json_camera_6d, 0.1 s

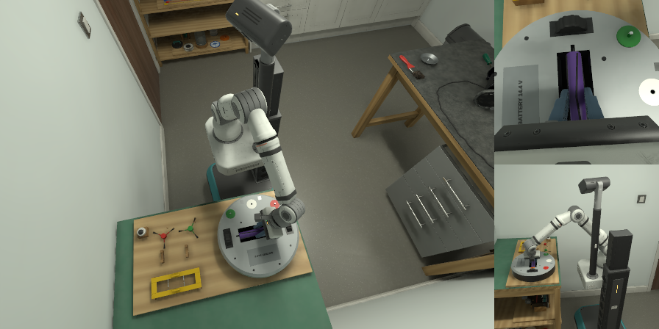R 44 267 967, -47 51 72, -21 -86 47, 24. Base. Camera 1930, -1 -48 -88
{"arm": {"position": [0.044, 0.267, 0.967], "rotation": [-0.854, -0.070, -0.516, -0.214, -0.856, 0.471], "gripper": 0.024}, "base": [0.000, 0.000, 0.000]}

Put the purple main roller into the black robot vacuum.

{"arm": {"position": [0.044, 0.271, 0.974], "rotation": [-0.854, -0.071, -0.515, -0.213, -0.856, 0.472], "gripper": 0.000}, "base": [0.000, 0.000, 0.000]}
